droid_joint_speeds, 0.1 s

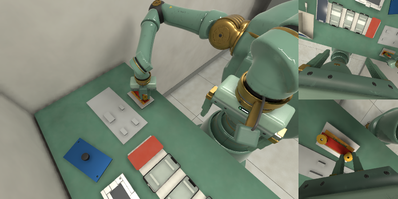R joints 24 88 -26 125 109 -96 -160, 364 -407 58, 0 0 -100, -71 70 0, 24. L joints 136 3 -94 87 160 -110 118, 409 -52 326, 0 0 -100, 0 -100 0, 110. Torso joints 260. Base. Camera 629 -62 657, -37 -44 -82, -72 69 -5

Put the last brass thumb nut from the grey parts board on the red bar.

[-0.03, -0.03, -0.02, 0.00, -0.07, 0.03, 0.00, 0.86, 0.00, 0.00, 0.00, 0.00, 0.00, 0.00, 0.00, 0.00, 0.000, 0.000, 0.000, 0.00]
